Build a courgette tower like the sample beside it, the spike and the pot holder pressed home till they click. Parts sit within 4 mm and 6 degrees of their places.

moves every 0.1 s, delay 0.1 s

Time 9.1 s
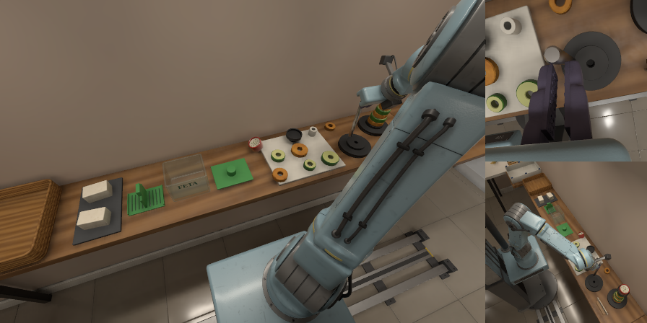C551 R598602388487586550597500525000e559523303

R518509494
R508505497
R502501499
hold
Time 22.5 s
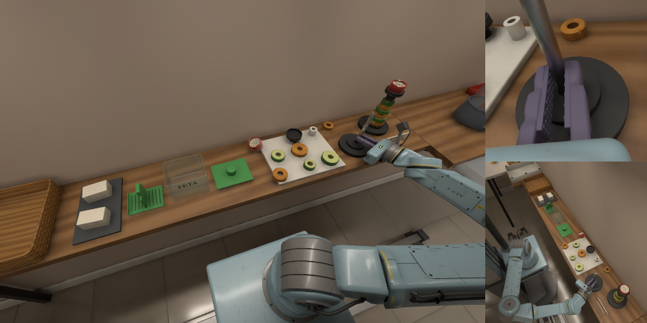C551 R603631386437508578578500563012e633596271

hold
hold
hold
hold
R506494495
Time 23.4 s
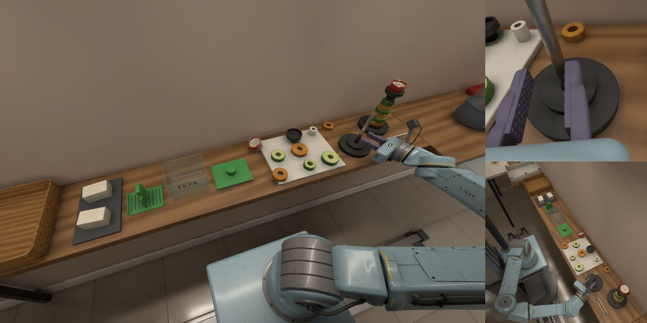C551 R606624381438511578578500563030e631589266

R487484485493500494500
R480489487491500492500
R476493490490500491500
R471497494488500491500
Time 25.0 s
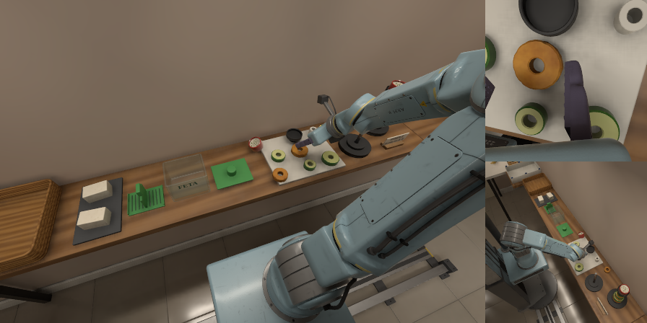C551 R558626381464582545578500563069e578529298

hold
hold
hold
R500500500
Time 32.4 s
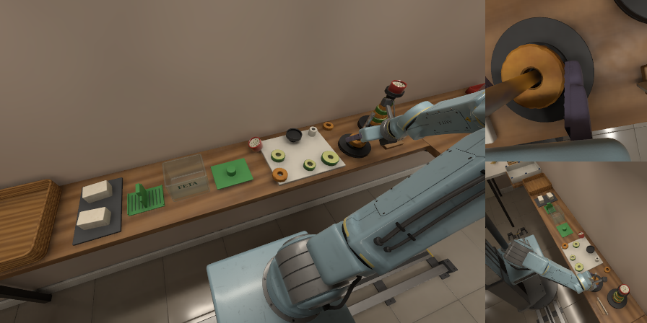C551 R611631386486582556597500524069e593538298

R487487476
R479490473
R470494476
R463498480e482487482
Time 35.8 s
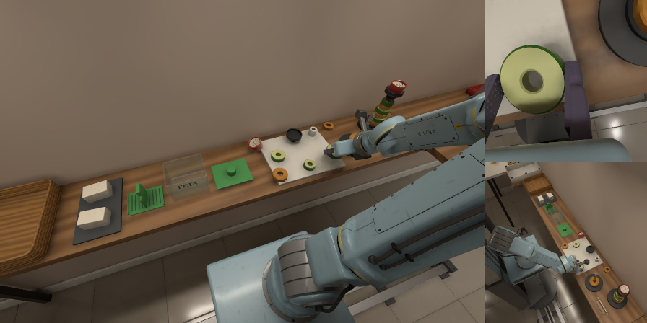C551 R584626370486582556597500524056e578527286

R520461511
R523462512
R523464513
R523466513
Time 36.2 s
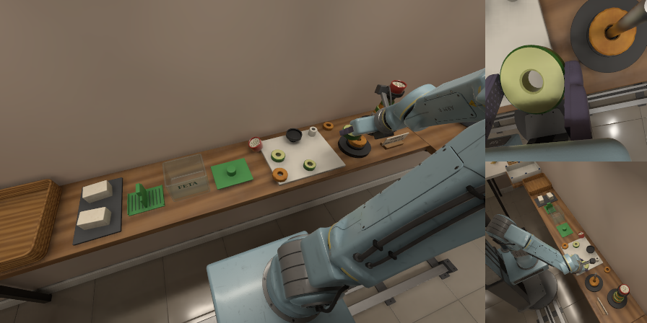C551 R594609376486582556597500524056e570523286

R522469512
R517476510
R511484507
R506493503
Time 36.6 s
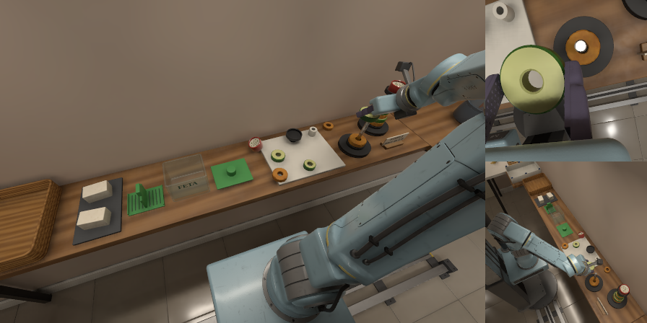C551 R601599380486582555597500524056e570523288

hold
R500500500
hold
R501500501
R507500507e511505502
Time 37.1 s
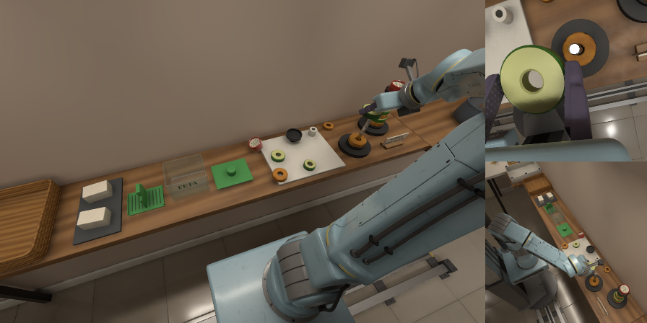C551 R602598380486582556597500524056e570523288

R514501513
R517503515
R514505514
R508508508
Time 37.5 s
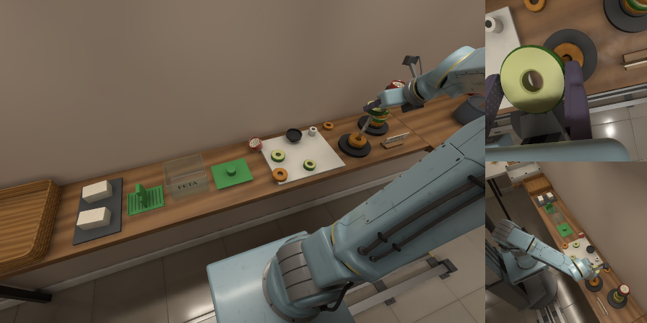C551 R608599386486582556597500524056e578527292

R504511503
R500513501
R500516500
R501523499
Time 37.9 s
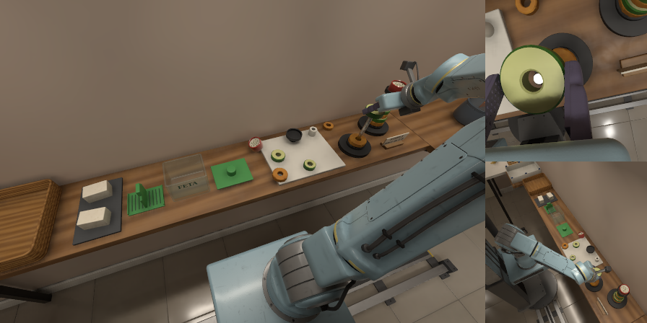C551 R609605387486582556597500524056e581529294

R501531499
R501535501
R500537500e521514505
R500535500e521515504
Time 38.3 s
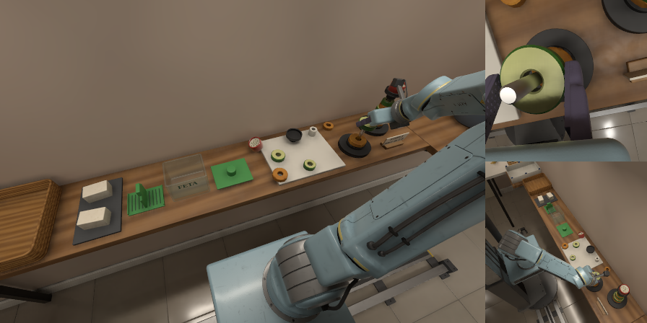C551 R610618387486582556597500524056e586533296

R500531500
R500522500
R500513500
R500506499
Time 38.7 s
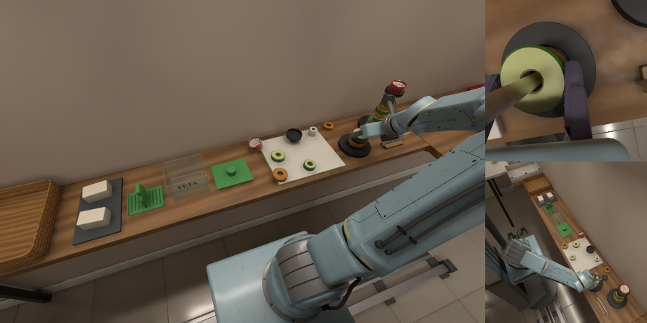C551 R610630387486582556597500524056e594539298

hold
hold
hold
R499500501500500500513
hold
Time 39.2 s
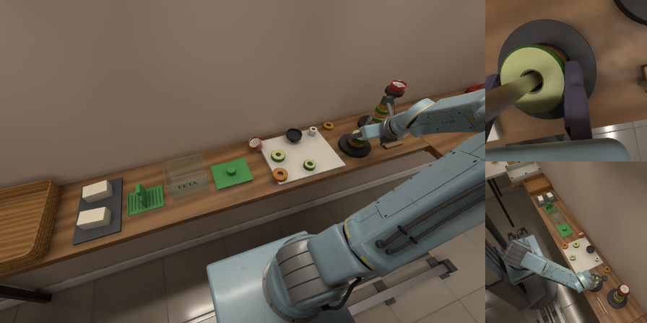C551 R610631387486582556597500524056e594539298

R500500500
hold
hold
hold
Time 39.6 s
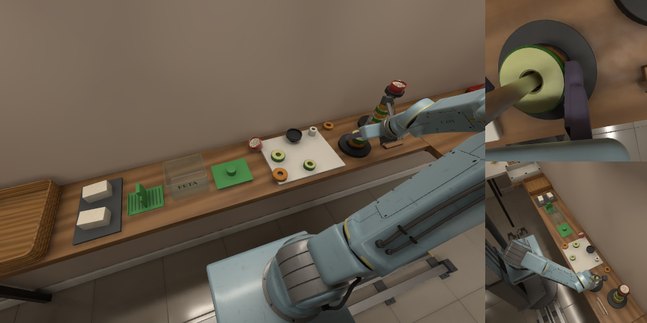C551 R610631387486582556597500524069e594539298

R503491500
R504482498
R500479491500498500500
R494479484500496500500
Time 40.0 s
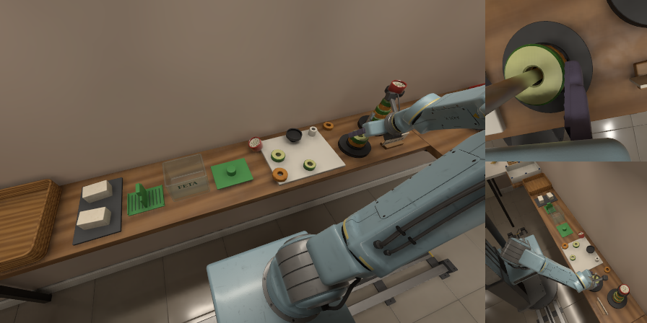C551 R610625385485582556597500525069e591536296

R484483475500491500500
R475486469500486500500e491489471
R471490469500484500500e492491472
R469495472500483500500e493493478
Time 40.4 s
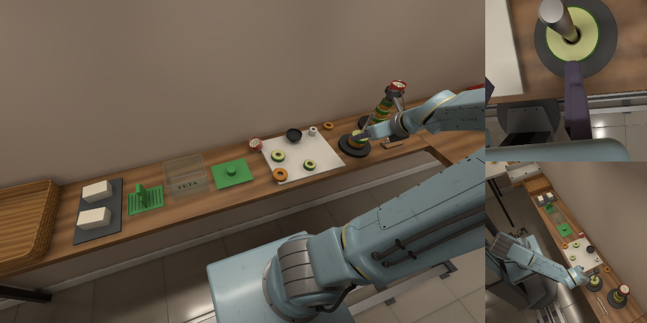C551 R601618373476582552591500542069e587531285

R466499476500481500500e494495484
R465501478500481500500e495496487
R464502481499482500500e495497490
R462503482499482500500
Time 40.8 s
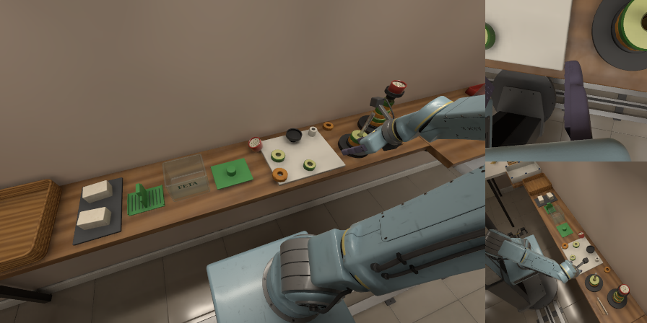C551 R588618364464582545578499563069e584529279

R461504484500481501500
R461504487500482501491
R461505490500482500500
R461505492500482500500e502501506
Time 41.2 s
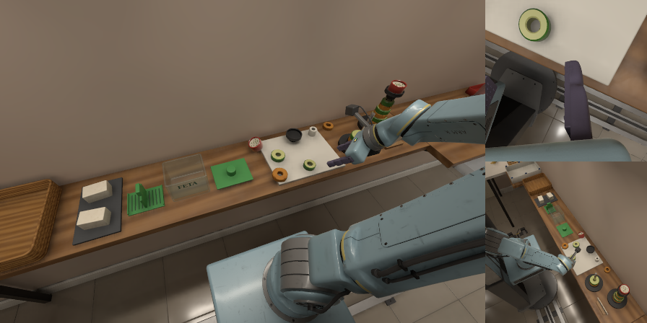C551 R570620358453582533558500582062e582528277

R461506493499482500500e505503509
R460507494499482500500
R459507496500482500500
R459507497500482500500
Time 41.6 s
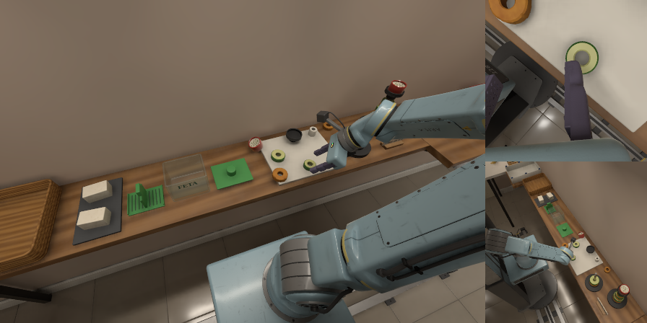C551 R553622355446582519533500594060e583529281

R456508500500485501500
R455509502500488501500
R465508502500493500500e499504524
R476506502500497500500
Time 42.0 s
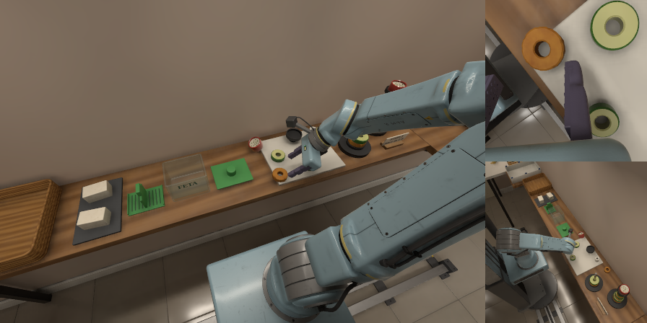C551 R533627355443582507512500599060e583530295

R489502501
R496500501
hold
hold
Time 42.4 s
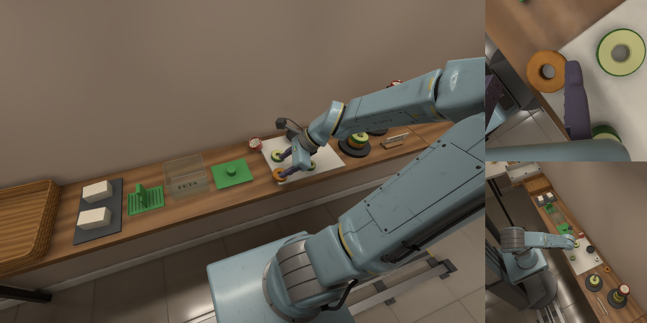C551 R529627355443582506511500599060e582531297

R500508500
R500515500
R500520500
R499522499
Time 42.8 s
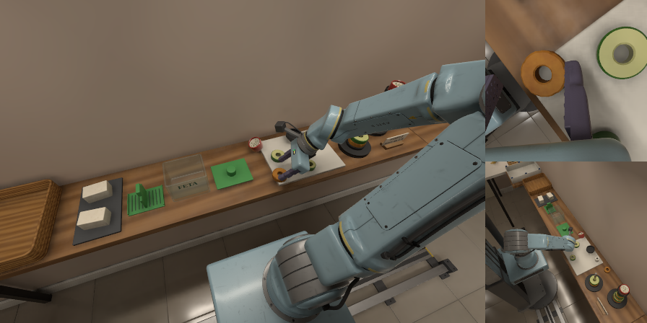C551 R529633355443582506511500599060e585533301

R499518499
R500512498
R501506498
hold
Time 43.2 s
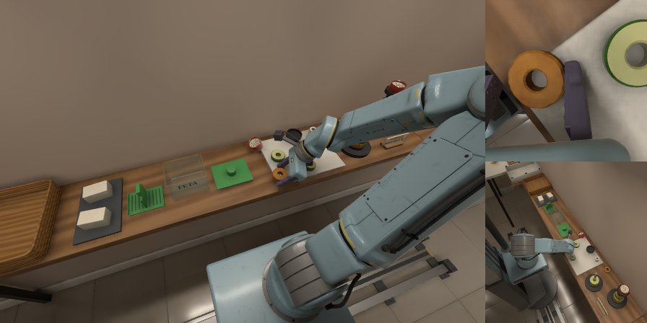C551 R529639355443582506511500599060e588537305

R500500500
R500500500500500500486
hold
hold
hold
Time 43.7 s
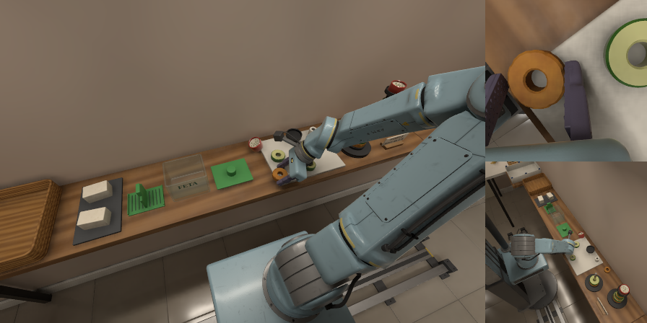C551 R529639355443582506511500599048e588537305

hold
hold
hold
hold
R501490500
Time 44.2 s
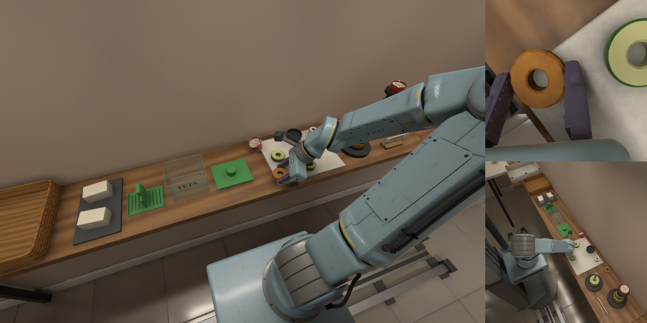C551 R529639355443582506511500599047e588537305

R503480501
R511473504500502500500e491488477
R520471509500505500500e493489474
R530470513500510500500e492489473
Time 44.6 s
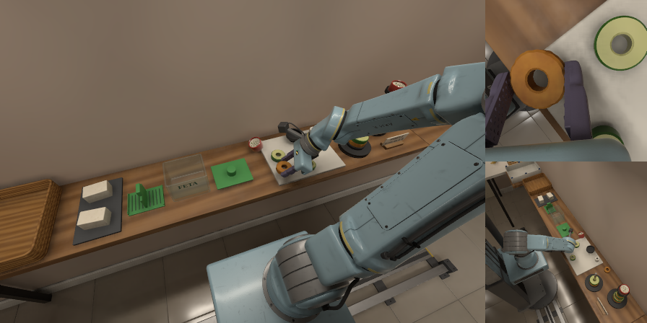C551 R533629356443582508513500599047e585533299

R536471516500514500500e491490475
R541473518500517500500e491492479
R541475518500517500500e492494484
R543477518500518500500
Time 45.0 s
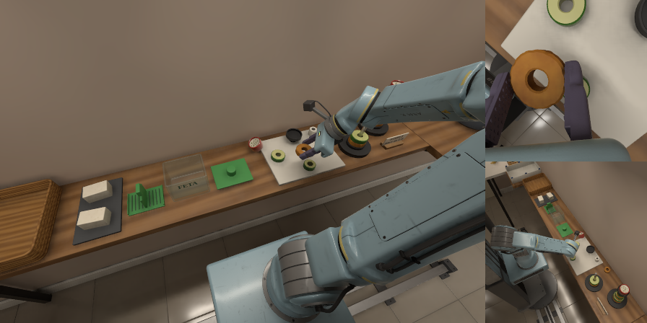C551 R549617363446582520535500594047e581528288

R543479518500518500500
R545480519500518500500
R545481519501517500500e502501499
R546482519501517500500e505503501
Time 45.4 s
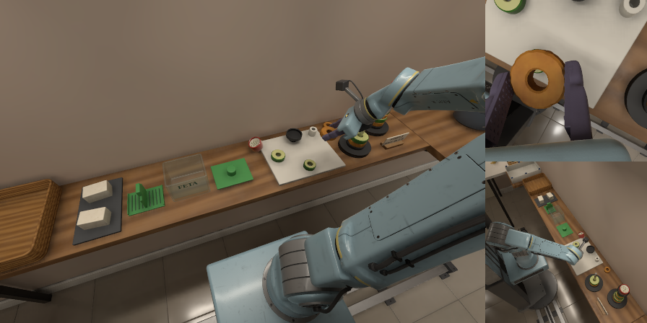C551 R571606372455582535561500579047e578526284

R545484519500517500500e506503504
R544485519500514500500
R541487516500510500500
R532490513500506500500
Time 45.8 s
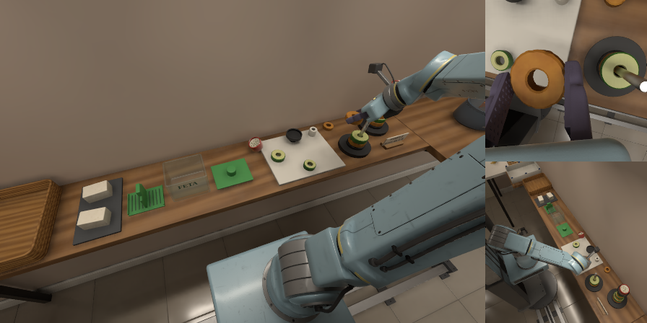C551 R590600380463582543576501565047e582529287

R521494509
R510498504
R503499501
R500500501501501499500
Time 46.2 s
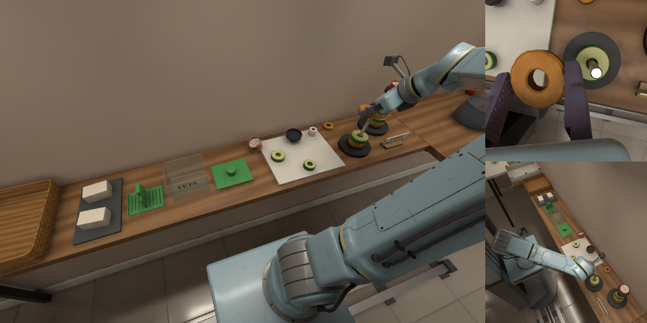C551 R596598383463582544577501563047e584530289

R500500500
R500500499500500500500
R500500500
R501500501
